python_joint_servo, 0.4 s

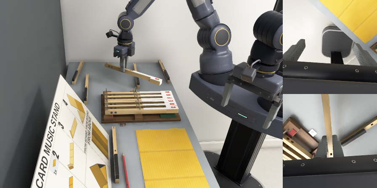R joints 24 21 -25 109 -8 37 30, 315 -481 886, 0 0 -100, -95 -32 0, 11. L joints -26 20 -9 99 -17 68 24, 428 145 1057, 0 0 -100, 0 -100 0, 110. Torso joints 530. Base. Camera 1021 337 1444, -60 -59 -54, -73 68 7
right.servo_j([0.418, 0.372, -0.445, 1.903, -0.137, 0.644, 0.526])
right.gripper.move(0.011)
left.servo_j([-0.447, 0.341, -0.161, 1.735, -0.301, 1.188, 0.421])
left.gripper.move(0.110)
torso.move(0.530)
base.move(0.000, 0.000, 0.000)

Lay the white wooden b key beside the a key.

right.servo_j([0.312, 0.379, -0.382, 1.958, -0.228, 0.628, 0.455])
right.gripper.move(0.000)
